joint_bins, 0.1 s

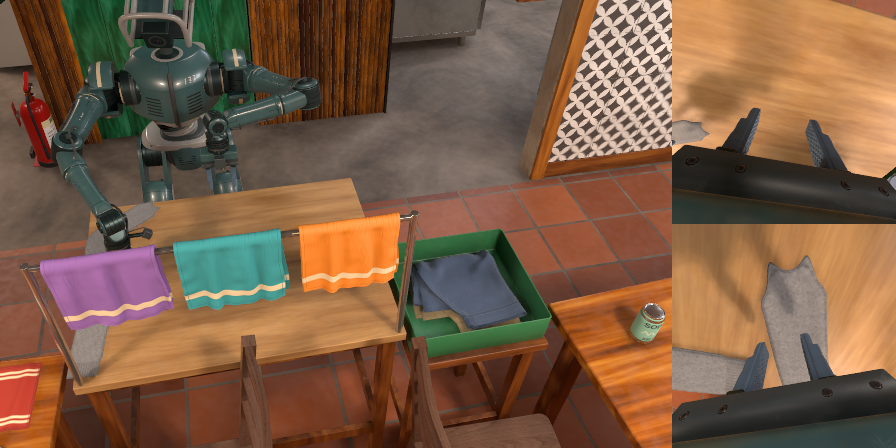R joints 91 19 -110 48 -76 72 -93, 634 -188 847, 7 3 -100, 86 50 8, 42. L joints 104 39 -97 117 -87 84 -103, 411 116 969, 14 -2 -99, 1 100 -1, 59. Torso joints 350. Base. Camera 1953 112 2242, -70 17 -69, 22 98 1

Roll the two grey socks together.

126 128 128 129 127 126 129 98 128 128 128 128 128 128 128 137 128 128 128 128
